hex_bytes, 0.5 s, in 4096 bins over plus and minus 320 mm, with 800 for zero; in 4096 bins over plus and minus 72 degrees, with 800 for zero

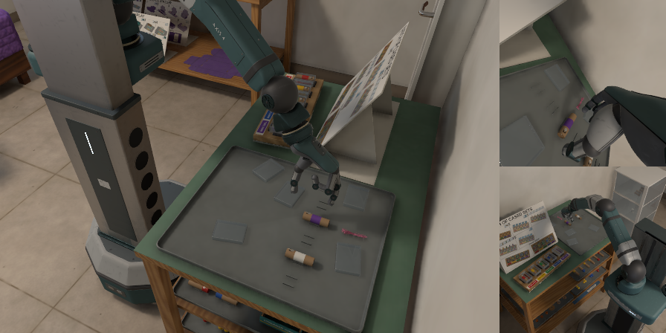R 142 620 581, -14 96 -24, 92 4 -38, 46, tips 15 5 124, 15 89 126, 6 43 74. Base. Camera 694, 0 68 73, 100 0 0

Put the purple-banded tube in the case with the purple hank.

7D18508517EC80B830834800800800800800800800800800800800800
